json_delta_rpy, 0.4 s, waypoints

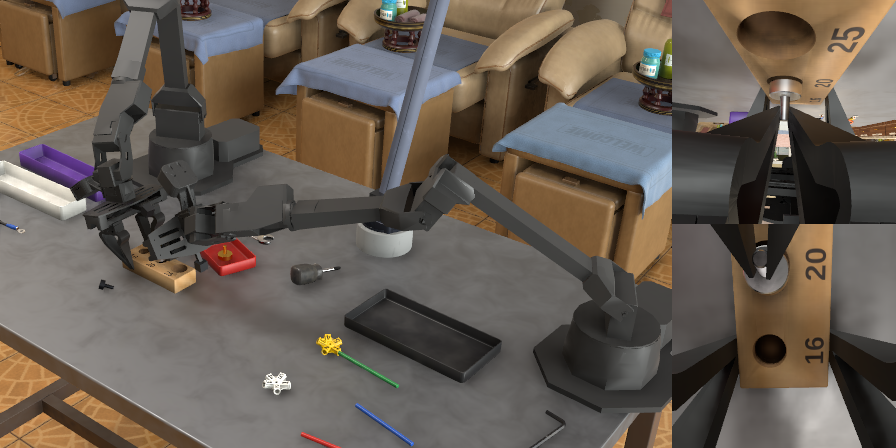R 348 -247 18, -1 25 -97, 100 9 1, 48. L 340 -202 53, -4 -83 -56, 100 -6 1, 5. Camera 1241 920 869, -68 -56 -47, -65 76 4

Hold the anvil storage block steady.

{"right": {"position": {"x": 0.0, "y": 0.2, "z": 0.2}, "rotation": {"roll": -0.1, "pitch": -0.1, "yaw": 0.1}, "grip": 0.67}, "left": {"position": {"x": -1.0, "y": 2.8, "z": -0.8}, "rotation": {"roll": -6.7, "pitch": -3.4, "yaw": 0.3}, "grip": 0.00}}
